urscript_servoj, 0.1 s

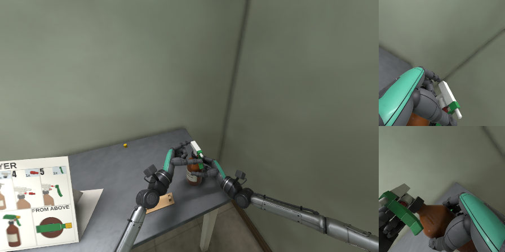R joints 43 44 -84 94 80 23 62, 483 4 968, 13 99 -8, 99 -13 1, 68, tips 15 6 125, 21 91 128, 4 89 125, -12 90 122, -28 88 109. L joints -13 2 -14 118 45 -16 41, 470 17 1072, 46 -89 -1, -89 -46 -8, 61, tips 14 5 125, 15 -99 126, 6 -43 74, -10 -40 65, -21 -39 59. Torso joints 367. Base. Camera 100 5 1444, 82 6 -56, 7 -100 0
servoj([0.7567, 0.7732, -1.4716, 1.6338, 1.3949, 0.4086, 1.0738]) # right
rq_move(73) # right
set_thumb([0.015, 0.006, 0.125]) # right
set_index([0.021, 0.091, 0.128]) # right
set_middle([0.004, 0.089, 0.125]) # right
set_ring([-0.012, 0.090, 0.122]) # right
set_little([-0.028, 0.088, 0.109]) # right
servoj([-0.2228, 0.0382, -0.2529, 2.0607, 0.7883, -0.2817, 0.7155]) # left
rq_move(92) # left
set_thumb([0.014, 0.005, 0.125]) # left
set_index([0.015, -0.099, 0.126]) # left
set_middle([0.006, -0.043, 0.074]) # left
set_ring([-0.010, -0.040, 0.065]) # left
set_little([-0.021, -0.039, 0.059]) # left
set_torso([0.367])
set_base([0.000, 0.000, 0.0000])

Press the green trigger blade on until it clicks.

servoj([0.7565, 0.7736, -1.4715, 1.6342, 1.3964, 0.4072, 1.0746]) # right
rq_move(68) # right
set_index([0.021, 0.093, 0.128]) # right
set_middle([0.004, 0.090, 0.125]) # right
set_ring([-0.012, 0.091, 0.122]) # right
set_little([-0.028, 0.089, 0.110]) # right
servoj([-0.2582, 0.1139, -0.2306, 2.1049, 0.8439, -0.2652, 0.7282]) # left
rq_move(91) # left
set_index([0.015, -0.100, 0.126]) # left
set_ring([-0.010, -0.040, 0.066]) # left
set_little([-0.021, -0.039, 0.060]) # left
